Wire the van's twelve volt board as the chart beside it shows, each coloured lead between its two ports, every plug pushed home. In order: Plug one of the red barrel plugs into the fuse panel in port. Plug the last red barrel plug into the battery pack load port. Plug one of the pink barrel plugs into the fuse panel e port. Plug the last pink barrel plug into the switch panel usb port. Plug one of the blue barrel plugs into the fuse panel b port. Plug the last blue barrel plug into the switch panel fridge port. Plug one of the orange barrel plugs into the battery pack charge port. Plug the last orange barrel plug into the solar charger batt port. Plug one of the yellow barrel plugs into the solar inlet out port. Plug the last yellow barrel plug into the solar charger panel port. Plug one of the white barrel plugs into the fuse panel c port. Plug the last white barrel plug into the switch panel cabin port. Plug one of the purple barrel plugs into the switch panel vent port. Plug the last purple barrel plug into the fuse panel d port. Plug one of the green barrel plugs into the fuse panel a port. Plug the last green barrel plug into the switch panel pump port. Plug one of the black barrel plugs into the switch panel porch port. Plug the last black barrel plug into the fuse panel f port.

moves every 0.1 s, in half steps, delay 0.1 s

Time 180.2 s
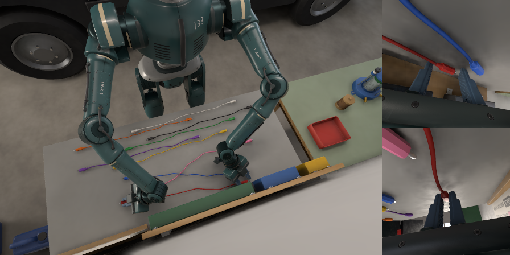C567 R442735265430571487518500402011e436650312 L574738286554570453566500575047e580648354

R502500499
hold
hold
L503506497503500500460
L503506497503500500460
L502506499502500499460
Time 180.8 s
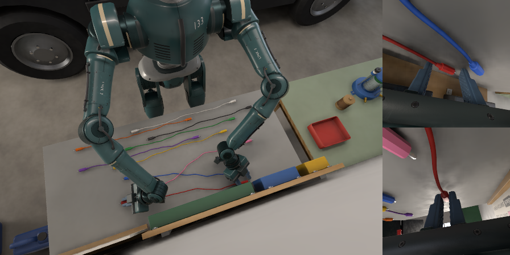C567 R442735265430571487518500402011e436650311 L574739286553571453566501575048e581648355

L505504503502498499461
hold
L505506503500500500500
hold
hold
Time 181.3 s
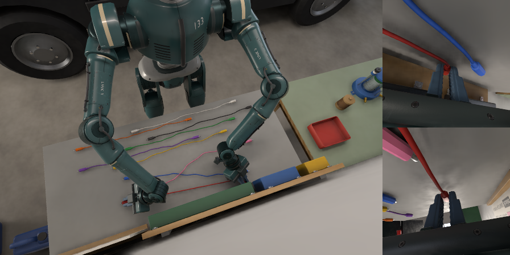C567 R443735265431571487519500402011e436650311 L574739286553571453566501575012e580648355

R496496498 L499500506
R499486498 L493490514
R509476505498496501500 L485476523
R524468514498490501500 L483464530500502500500
R542468520497482500500 L490462532500506500500
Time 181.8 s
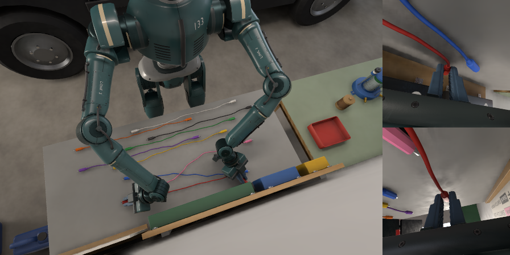C567 R444732266431571486520500402011e435648311 L572736288553571453566501575011e582646355

R560476526497472500500 L501470530500508500500
R571484533497466500500 L514476527498508501500
R576488533497462500500 L519478523498510501500
R577490530499462498500 L521480519500510503500
R578492529499462498500 L521480516500510503500
